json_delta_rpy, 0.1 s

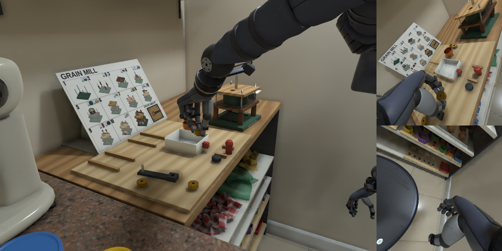R 96 -290 488, -37 0 -93, 93 0 -37, 60, tips 15 9 125, 21 84 126, 4 85 125, -12 85 122, -28 87 109. L 346 488 1039, 0 0 -100, -98 22 0, 19, tips 15 -30 124, 24 -64 125, 6 -65 125, -10 -42 56, -22 -42 51. Camera -155 956 1308, 71 -61 -35, -65 -76 -1

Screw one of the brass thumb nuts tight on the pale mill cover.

{"left": {"position": {"x": 12.7, "y": -18.6, "z": 4.2}, "rotation": {"roll": 0.2, "pitch": 0.0, "yaw": -0.1}, "grip": 0.05}}
